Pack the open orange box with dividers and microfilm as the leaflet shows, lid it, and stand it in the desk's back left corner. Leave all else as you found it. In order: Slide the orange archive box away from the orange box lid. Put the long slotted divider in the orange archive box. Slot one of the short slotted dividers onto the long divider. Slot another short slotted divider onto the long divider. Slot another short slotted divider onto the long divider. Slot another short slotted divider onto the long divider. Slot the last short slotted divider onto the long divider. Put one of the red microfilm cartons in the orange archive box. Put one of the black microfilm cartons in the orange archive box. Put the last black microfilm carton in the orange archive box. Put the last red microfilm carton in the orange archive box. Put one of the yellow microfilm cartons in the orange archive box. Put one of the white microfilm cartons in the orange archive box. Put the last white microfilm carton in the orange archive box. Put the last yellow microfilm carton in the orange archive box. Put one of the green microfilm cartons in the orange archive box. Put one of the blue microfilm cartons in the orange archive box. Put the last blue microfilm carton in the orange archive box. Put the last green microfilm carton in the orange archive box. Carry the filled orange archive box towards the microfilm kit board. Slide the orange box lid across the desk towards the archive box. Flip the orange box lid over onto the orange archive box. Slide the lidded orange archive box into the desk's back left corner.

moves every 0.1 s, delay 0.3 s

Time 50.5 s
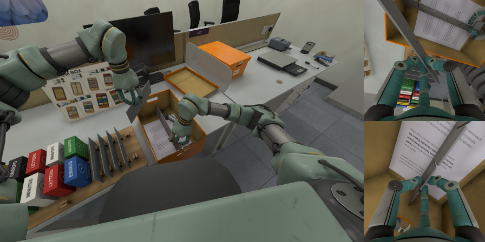C553 R491635327477597488585526547012t500486647i512507647m488507647e574589325 L446589353500600500596499474000t500509646i506495645m495495646e393537305 E490552

L512500531500527500500
L512500530501526500500
L510499528501523500500
L507499520501516500500
hold
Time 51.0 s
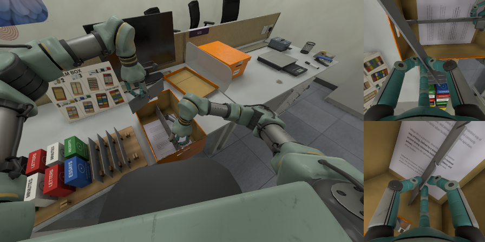C553 R491635327477597488585526547013t500486647i512507647m487507647e574589325 L450589365501600499581499441000t500509646i506495645m495495646e404534310 E490552

L502499503501504501500
hold
hold
hold
hold
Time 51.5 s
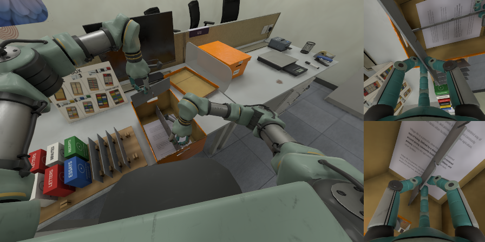C553 R491635327477597488585526547013t500486647i512507647m487507647e573589325 L452590371500600500569500428000t500509646i506495645m495495646e411533313 E490552

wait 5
L499499498
hold
hold
hold
R498499498
R497499498
R496499497
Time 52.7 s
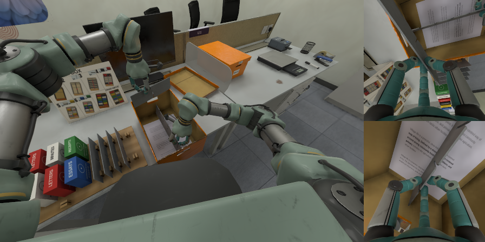C553 R491635327477597488585526547013t500486647i512507647m487507647e573589325 L452590371500600500569501427000t500509646i506495645m495495646e411533313 E490552

R496498497
R495498496
R495498496
Re495504499
hold
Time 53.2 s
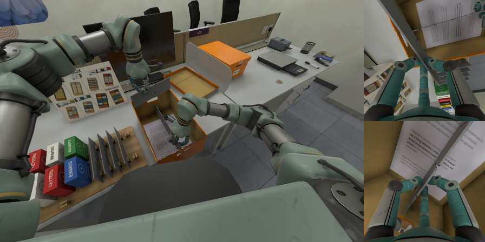C553 R490635326477597488585526547013t500486647i512507647m487507647e573589325 L452590371500600500569501427000t500509646i506495645m495495646e411533313 E490552

hold
hold
hold
hold
hold
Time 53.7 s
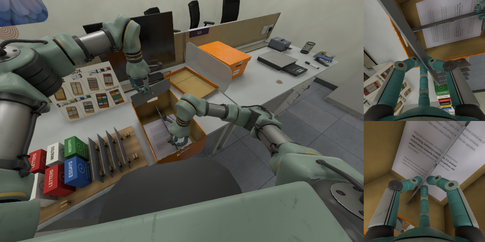C553 R489635326477597488585526547013t500486647i512507647m487507647e571590325 L452590371500600500569501427000t500509646i506495645m495495646e411533313 E490552

L502508498497498498500
L505518497494495497500
L506532497494494497500
L506540498
L504544499499496500500
L503544499500497500500
Re500500500 L503540499e505532503
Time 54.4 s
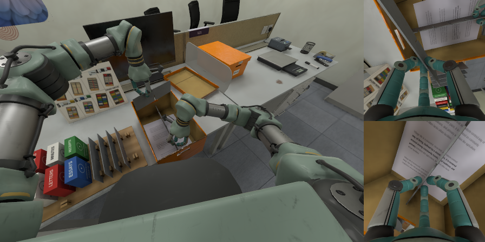C553 R489635326477597488585526547013t500486647i512507647m487507647e571590325 L454596371502600496572495431000t500509646i506495645m495495646e413536314 E490552

L503536498500498500500
L502530499
L501525499
L500521499501500500500
L499519498501502500500
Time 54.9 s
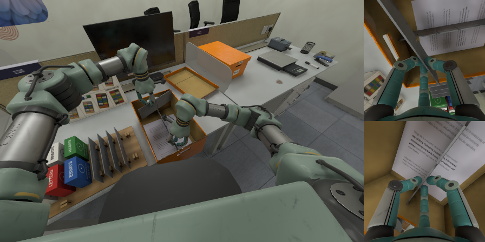C553 R489635326477597488585526547013t500486647i512507647m487507647e571590325 L455612371503600495574495433000t500509646i506495645m495495646e414547315 E490552

L498518499501505500500
L497517499500507500500
L497516499500507500500
L497514499500506500500
L498513499500505500500
